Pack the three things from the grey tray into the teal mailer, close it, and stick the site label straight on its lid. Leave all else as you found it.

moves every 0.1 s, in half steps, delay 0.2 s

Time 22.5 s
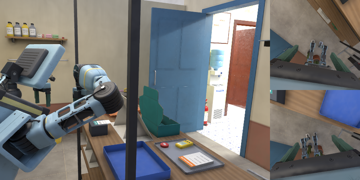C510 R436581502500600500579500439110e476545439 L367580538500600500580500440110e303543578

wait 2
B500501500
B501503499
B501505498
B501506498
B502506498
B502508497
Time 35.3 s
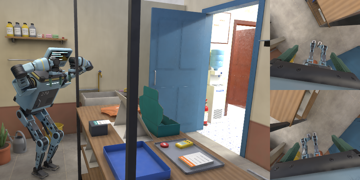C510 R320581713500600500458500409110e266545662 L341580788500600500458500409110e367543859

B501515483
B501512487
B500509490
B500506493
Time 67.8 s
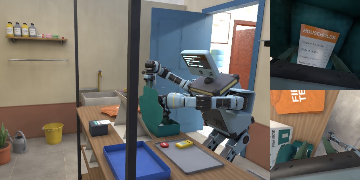C510 R533581688500600500562500578050e572549750 L550639609500600500407500463110e611577562

L501404496
L506396491
L517416472500512500500
L531450448500536500500
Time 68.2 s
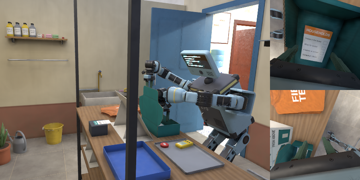C510 R533581688500600500562500578050e572549750 L550621608500600500407500464110e612568562

L543480429500552500500
L552494417500558500500
L555502414499558497500
L554504412499558497500e563506428
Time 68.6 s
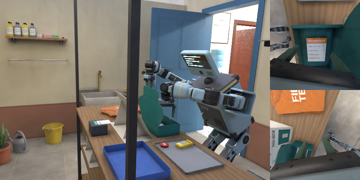C510 R533581688500600500562500578050e572549750 L559614594499600500400499498110e621566548

L553504411499558497500e568506432
L549504410500558500500e567512439
L544508406500558500500e567516445
L538510405499558497500e566514453
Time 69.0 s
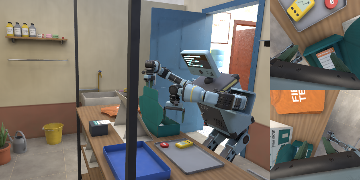C510 R533581688500600500562500578050e572549750 L572615572499600500411499546110e636568532

L531512405499560497500
L524514402498558499500
L518514400500558500500
L517516397500560500500
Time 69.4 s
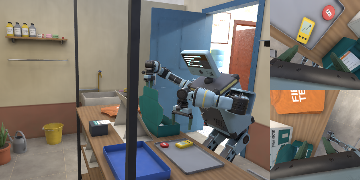C510 R533581688500600500562500578050e572549750 L578618553500600500436500577110e649572523

L512514421498546499500
L506506464
hold
hold
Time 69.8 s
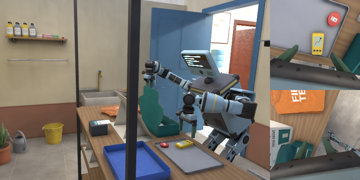C510 R533581688500600500562500578050e572549750 L581620537500600500463500593110e656575520

L499500502500500500500
hold
hold
L496528509500486500460
L494554519500472500500e493514502
